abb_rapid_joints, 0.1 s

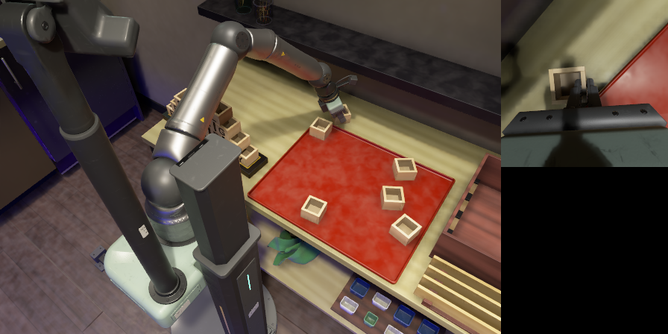R joints 76 60 -29 82 20 23 28, -63 -674 812, -28 -32 -91, -75 67 -1, 9. Torso joints 525. Base. Camera -509 296 1795, 44 -47 -76, -78 -62 -7
MoveAbsJ [75.6,60.0,-29.2,82.2,20.1,23.4,27.7], vmax, fine, tool0;
g_MoveTo 8.8;
Set_torso [525.4];
Set_base [0.0,0.0,0.0];

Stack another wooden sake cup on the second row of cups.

MoveAbsJ [75.5,60.0,-29.2,82.2,20.1,23.4,27.7], vmax, fine, tool0;
g_MoveTo 0.3;
Set_base [-0.1,0.0,0.0];
